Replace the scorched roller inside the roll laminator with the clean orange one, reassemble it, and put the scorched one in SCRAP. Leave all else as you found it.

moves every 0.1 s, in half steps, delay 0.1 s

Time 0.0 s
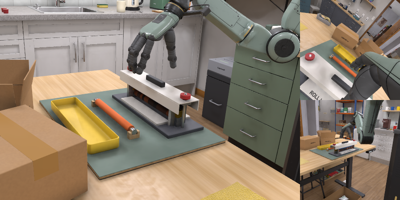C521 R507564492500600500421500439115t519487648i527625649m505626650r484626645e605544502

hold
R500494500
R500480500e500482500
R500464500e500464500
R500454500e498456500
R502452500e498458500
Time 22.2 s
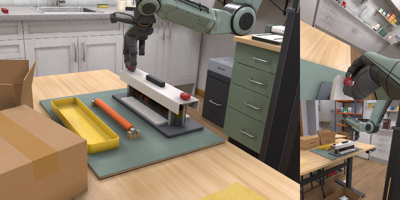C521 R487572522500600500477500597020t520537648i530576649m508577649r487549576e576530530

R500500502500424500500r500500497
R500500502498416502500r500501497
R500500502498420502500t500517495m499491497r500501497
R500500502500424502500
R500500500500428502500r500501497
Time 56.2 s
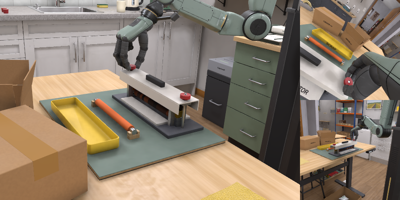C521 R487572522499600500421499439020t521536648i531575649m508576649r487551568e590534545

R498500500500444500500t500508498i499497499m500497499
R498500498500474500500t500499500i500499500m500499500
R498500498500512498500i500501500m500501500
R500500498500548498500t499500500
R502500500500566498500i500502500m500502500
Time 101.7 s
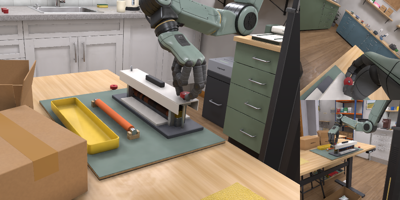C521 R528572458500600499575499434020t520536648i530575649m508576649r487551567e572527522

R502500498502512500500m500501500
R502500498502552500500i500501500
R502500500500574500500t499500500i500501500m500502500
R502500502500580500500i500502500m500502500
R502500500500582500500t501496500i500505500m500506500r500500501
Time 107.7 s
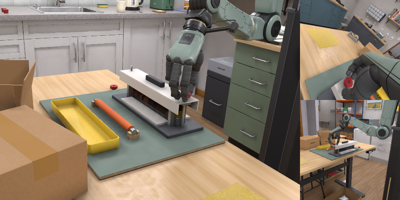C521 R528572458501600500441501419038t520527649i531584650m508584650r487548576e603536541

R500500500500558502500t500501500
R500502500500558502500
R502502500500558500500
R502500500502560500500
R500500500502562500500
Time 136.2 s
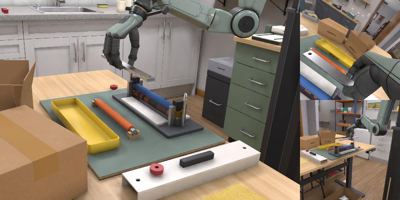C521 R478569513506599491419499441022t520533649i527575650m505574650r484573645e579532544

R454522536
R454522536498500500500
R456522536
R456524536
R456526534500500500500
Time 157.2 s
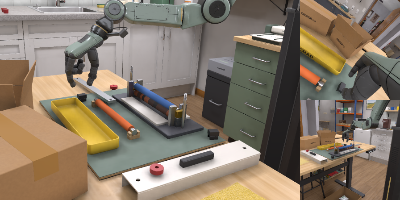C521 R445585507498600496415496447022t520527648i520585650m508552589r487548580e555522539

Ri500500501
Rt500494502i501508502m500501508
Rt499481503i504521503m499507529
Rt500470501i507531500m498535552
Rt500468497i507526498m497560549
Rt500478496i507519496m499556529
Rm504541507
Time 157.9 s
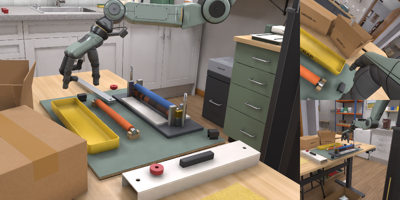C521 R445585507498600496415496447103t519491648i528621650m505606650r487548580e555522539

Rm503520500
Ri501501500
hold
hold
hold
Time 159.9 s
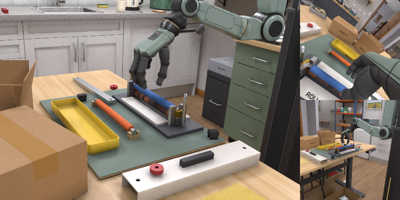C521 R506577491499600500416499446036t519528649i530584651m508583650r487548580e608536545

Rt500502499i500497499m500498499
Rt501510497i500494498m500494498r500500498
Rt500501500i500499500m500499500r500501500
R498502498t500499501i500502501r500500501
R498514498i500503501r500500501
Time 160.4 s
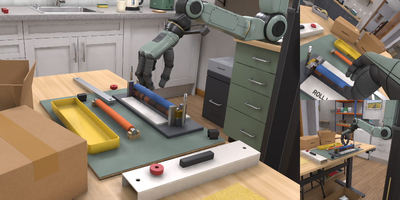C521 R508578491500600500416500446026t520533648i531579650m508579649r487549579e608536545

R496526499
R498530502
R498526500t500503500i500497500m500498500
R500522500t500507500i500494500m500495500
R500518500i500494500
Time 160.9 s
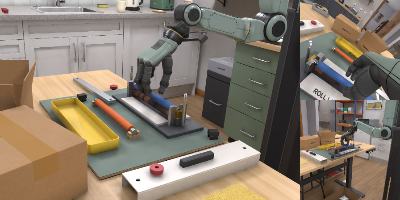C521 R507584490500600500416500446027t520533649i531579650m508579650r487548580e608536545

R500512500t500506500i500494500m500495500
R500504500500502500500t500505500m500495500
Rt500506498i500496499m500498499
Rt502518494i499491497m500493497r500500497
Rt503529489i498486495m500488494r500500496
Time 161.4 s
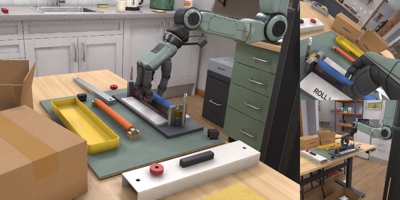C521 R507586490500600500416500446017t520538649i531574650m508574650r487548579e608536545

Rt503531488i497484494m499486494
Rt503531488i497483494m499485494r500500496
hold
R500500500t504531488r500500497
R500488500m499485493r500501497
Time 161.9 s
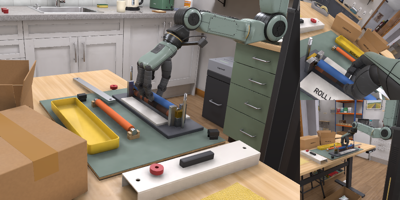C521 R507586490500600500416500446015t519539649i531573650m508574650r487548573e608536545

R500476500
R500466500r500501497
R500464500
R500464500r500501497
R500470500
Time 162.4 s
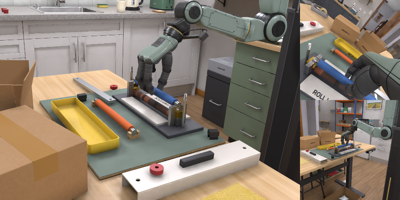C521 R507579490500600500416500446015t519539649i531573650m508573650r487550569e608536545

R500482500
Rr500501499
hold
hold
R500476500
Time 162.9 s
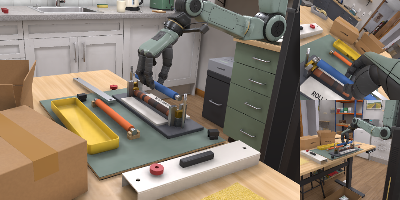C521 R507576490500600500416500446015t519539649i531573650m508573650r487551567e607536545

R498454498500498500500
R501440484500494500500
R505438464500486500500
R505454436500472500500
R507476412500456500500
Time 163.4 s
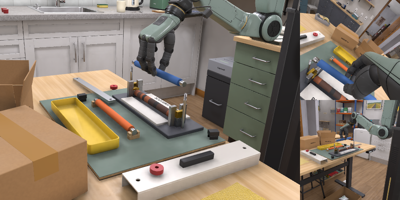C521 R508562480500600500426500433015t519539649i531573650m508573650r487551567e600536542

R508494408500446498500
R507508414500440498500
R508516420498438500500
R507520426498438500500
R508526430498438500500
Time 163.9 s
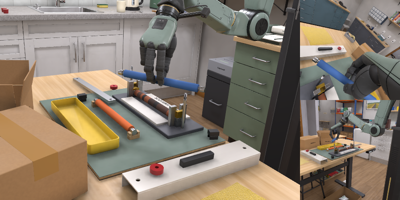C521 R510565459500600501469501405015t519539649i531573650m508573650r487551567e585533532

R507530432498438500500
R507536434498438498500
R505540436498440498500
R505542442498446500500
R506544450498454500500
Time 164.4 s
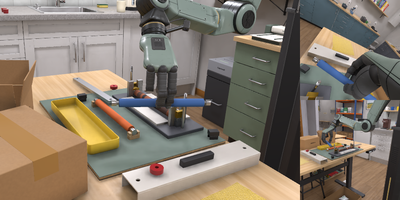C521 R512575441500600501525501403015t519539649i531573650m508573650r487551567e569525518

R505548456498460500500
R505550464498468500500
R504554472500476500500
R503554476500482500500
R501548484498488500500
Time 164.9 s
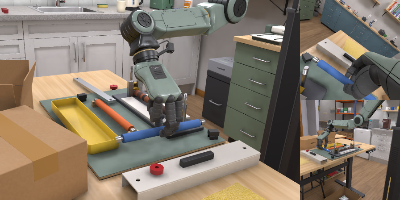C521 R513590431501600501552501415015t519539649i531573650m508573650r487551567e558515506

R501540496
R500528502
R500516502500500502500t503524492i498487496m500489496
R500506500t501508498i499496499m500496499
Rt500499500i500501500m500501500
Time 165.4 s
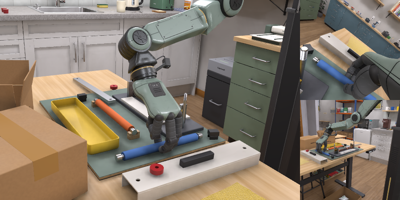C521 R513597430500600501554500416016t520538649i530574650m508574650r487551567e555512504

hold
Ri500501500
Rt500500499i500501500m500501500
Rt500498500i500503500m500503500
Rt500494500i500507500m500507500r500499504
Rt500494500i500505500r500499506
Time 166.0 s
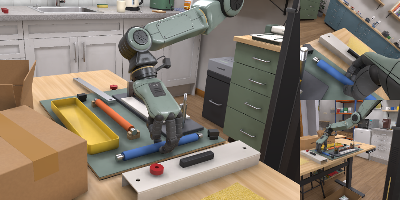C521 R513597430500600501554500416022t519535649i531577651m508577650r487551567e555512504

R500500500t500497500m500503500r500499506
R500496500r500499507
R500478500m500499500r500499506
R500460500r500499505
R500454500
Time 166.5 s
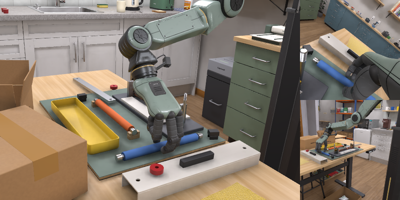C521 R513594430500600501554500416031t519531649i531581651m508581650r487549578e557514505

R500458500
R500476500
hold
R500500500
hold
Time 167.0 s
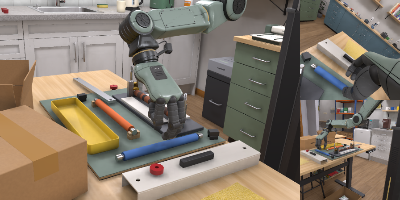C521 R513587430500600501554500416030t519531649i531581651m508581650r487549579e558515506

hold
Rt500496501i499506501m500496497
Rt500482503i497521503m499481483
Rt500467501i494533501m499475464
Rt500463498i491535497m500479452
Rt500473496i493522495m501491460
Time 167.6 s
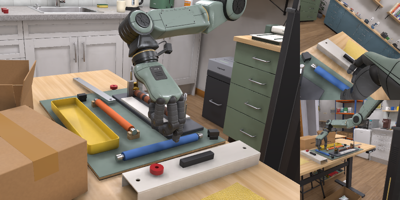C521 R513587430500600501554500416057t519507651i526609653m506557622r487549579e558515506

Ri495510496m501497481
Rm501499493
Ri499503499m500500497
R500496500500502500500t501501500i500499500
R500478502500510500500t501505501i500496500
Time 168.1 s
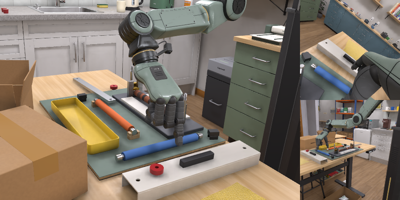C521 R513587430500600501554500416081t519487648i520622649m508552591r487549579e558515506

R501458504500518500500t500508501i500491501m500500499
R504450511500528502500t500510501i500490500
R509452516500536502500t500510500i500490500
R510454520500540500500t500510500i500490500
R511456525502546502500t500510500i500490500
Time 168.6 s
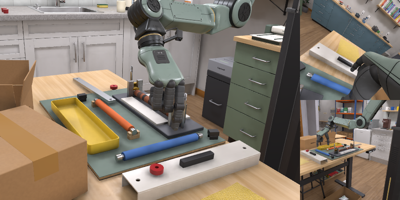C521 R514575433499600500532501405060t520501649i520608650m508552590r487549579e568523514

R515460529502552502500t500511500i500489500
R517466536502558502500t500511500i500489500
R520472543502560502500t500510500i500489500
R523482547500562502500t500510500i500489500
R523490549501562504500t500510500i500495500
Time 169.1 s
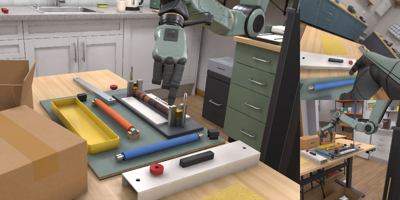C521 R518566443498600502479501402036t520516649i520591650m508552590r487549579e586532527

R522502551501562504500t500510500i500496500
R524514554502562502500t500504499i500493499m500500499
R522534551502560502500t500498500i500499500m500501500
R520552545502558502500t499500500i499500500m500500501
R514556531502546502500t500505499i500496499m500500501
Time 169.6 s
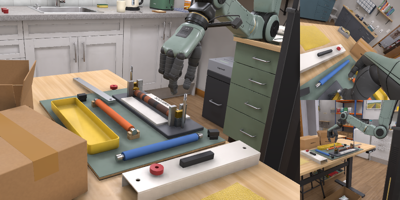C521 R524570457497600504428501431025t520524648i520584650m508552589r487549579e603536541

R507550516502528502500t501516497i502484496m500500497r500500497
R503532505502512502500t500501500i500501500m500501500r500500501
Rt500497501m500500501r500500501
R500502500502500500500m500500502
hold
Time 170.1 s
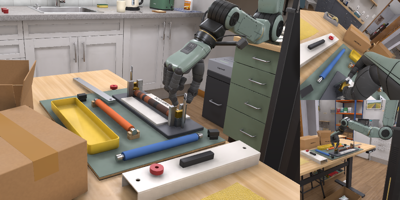C521 R526578460497600505416500446020t519529648i520583650m508552589r487549580e605536543

hold
R500510500
R500524500
R502530500
R502526500t500501500
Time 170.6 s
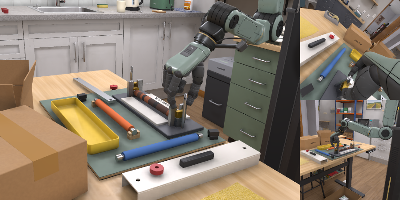C521 R526582460497600505416500446021t520528648i520585650m508552590r487549580e605536543

R500524500t499504500i500497500
R500522500t499505500i500496500
R500514502i500496500
Rt499504500i500496500
R500502500i500495500
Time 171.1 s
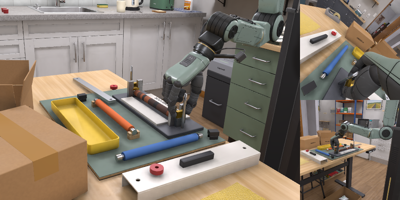C521 R526587461497600505416500446015t520532649i520581650m508552590r487549580e606536544

Rt499504500
Rt499499500i500498500
Rt500505499i501495499m500500499r500500499
Rt501513497i502488497m500500496r500500496
Rt502520494i503482494
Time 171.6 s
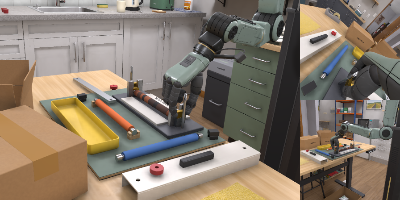C521 R526587460497600505416500446011t520534649i521577650m508552588r487549578e606536544

Rt501514496i502487496m500500496r500500496
R500498502t500507498i500494498m500500496r500500497
R500494502m500500496r500500497
R500486500i501493498m500500496r500500497
R500478500m500500496r500501497
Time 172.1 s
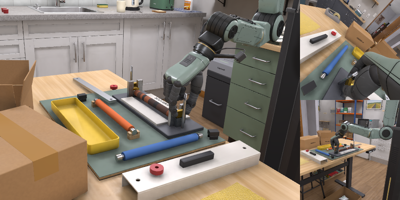C521 R526586461497600505416500446011t520535648i521577650m508553582r487549573e606536544

R498472500
R498470500m500500497r500501497
R500470500t500509498i501492498m500501497r500501497
R500468500t500511497i501490497
R500460500t501513497i502488497r500501498
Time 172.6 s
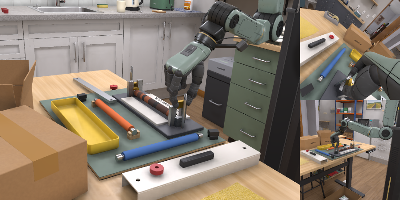C521 R526578461496600505416500446011t520535648i521577650m508554577r487551568e605536543

R500448500t501515496i502486496
R496436497t502516495i503484495
R492432490t502517495i503483495
R478452477
R465484462
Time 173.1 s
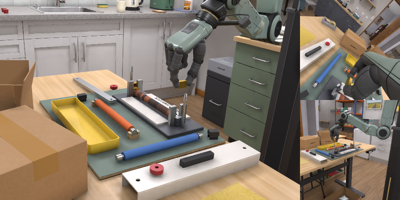C521 R524563458496600505416500446010t520536648i521577650m508554576r487551567e600535537

R453520450
R446548442
R446564442
R449574447
R456580455498498502500
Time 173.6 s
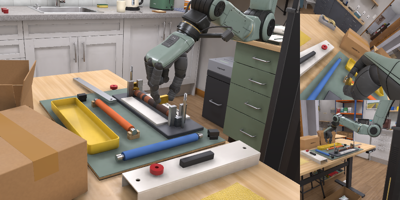C521 R510576443497600506416501446010t520536648i521577650m508554576r487551567e589532525

R465582462
R476570475
R486552487
R495530497
R500510500
